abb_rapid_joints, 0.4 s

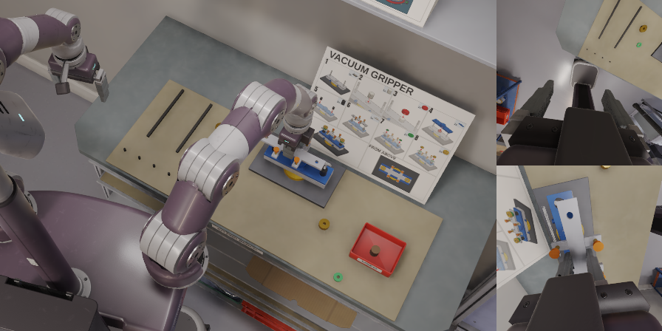R joints 21 48 30 66 0 37 84, 499 -355 147, -1 0 -100, -97 26 1, 28. L joints -8 0 28 102 0 49 7, 396 142 370, 1 0 -100, 0 -100 0, 94. Torso joints 920. Base. Camera -349 -407 1627, 46 9 -88, 25 -97 3
T_ROB_R: MoveAbsJ [20.7,48.1,29.7,65.8,-0.1,36.8,84.5], vmax, fine, tool0;
T_ROB_R: g_MoveTo 27.6;
T_ROB_L: MoveAbsJ [-7.6,0.5,28.2,102.1,0.3,48.7,7.4], vmax, fine, tool0;
T_ROB_L: g_MoveTo 94.0;
Set_torso [920.2];
Set_base [0.0,0.0,0.0];

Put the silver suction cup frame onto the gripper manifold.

T_ROB_R: MoveAbsJ [22.8,54.0,26.5,59.7,-0.3,39.7,82.0], vmax, fine, tool0;
T_ROB_R: g_MoveTo 22.2;
T_ROB_L: MoveAbsJ [-7.6,0.4,28.2,102.2,0.3,48.8,7.4], vmax, fine, tool0;
